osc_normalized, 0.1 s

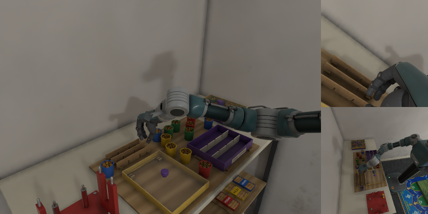R 666 -5 953, 12 0 -99, 99 -1 12, 12, tips 15 33 124, 24 60 125, 6 60 125, -10 40 66, -21 39 60. Base. Camera 138 457 1412, 64 -64 -43, -70 -71 2

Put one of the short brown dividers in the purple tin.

[0.037, 0.057, -0.041, 0.002, -0.013, 0.015, 0.75, 0.000, 0.000, 0.000, 0.000, 0.000, 0.000, 0.000, 0.000, 0.000, 0.000, 0.000, 0.000, 0.000, 0.000, 0.000, 0.000, 0.000, 0.000]
